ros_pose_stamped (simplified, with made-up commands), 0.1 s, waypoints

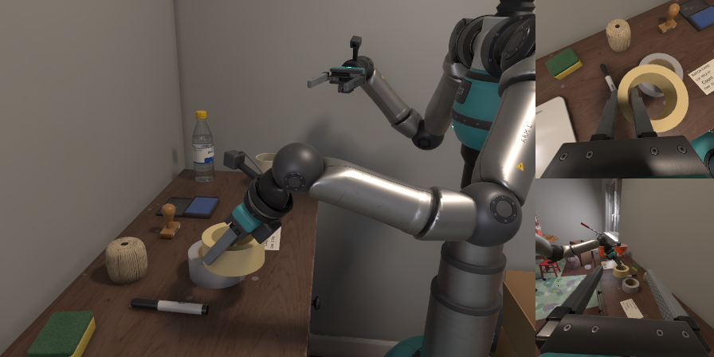R 355 -93 329, 37 92 -7, 93 -37 1, 80. L 527 334 111, 59 -24 -77, -38 -92 -1, 21. Camera 355 935 477, 13 -93 -35, -99 -14 0
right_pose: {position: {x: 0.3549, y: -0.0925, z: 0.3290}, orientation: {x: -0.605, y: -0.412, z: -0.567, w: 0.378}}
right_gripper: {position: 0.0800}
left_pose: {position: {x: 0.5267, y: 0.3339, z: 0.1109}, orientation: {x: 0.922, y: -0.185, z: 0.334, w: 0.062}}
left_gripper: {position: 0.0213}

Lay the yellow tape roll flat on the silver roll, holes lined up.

right_pose: {position: {x: 0.3549, y: -0.0927, z: 0.3289}, orientation: {x: -0.604, y: -0.412, z: -0.567, w: 0.379}}
left_pose: {position: {x: 0.5629, y: 0.2798, z: 0.1063}, orientation: {x: 0.917, y: -0.204, z: 0.335, w: 0.075}}
left_gripper: {position: 0.0003}
